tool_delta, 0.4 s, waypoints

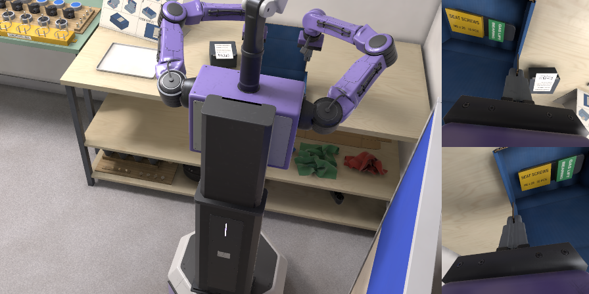R 401 1146 1677, 7 96 27, -97 0 25, 2. L 180 1148 1721, 4 96 27, -99 0 15, 2. Base. Camera 2081, 3 71 71, 100 -4 0

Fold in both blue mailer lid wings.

R546497517498458501498 L546502517502458500498 B500500500
